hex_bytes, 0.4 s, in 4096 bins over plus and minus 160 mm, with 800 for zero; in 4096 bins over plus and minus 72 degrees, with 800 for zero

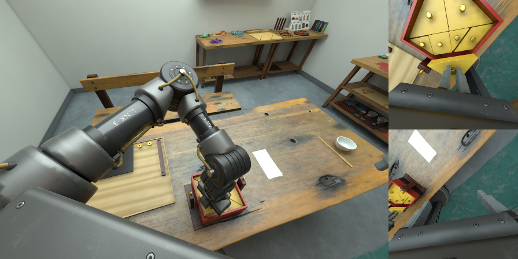R 548 339 162, 0 100 0, 96 0 -28, 110. L 61 584 153, -1 100 0, 61 1 -79, 13. Base. Head 16 48. Camera 1548, 0 74 67, 100 0 0

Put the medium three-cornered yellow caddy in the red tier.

80080080080080080000080380D8847FB805802FFF800800800800800
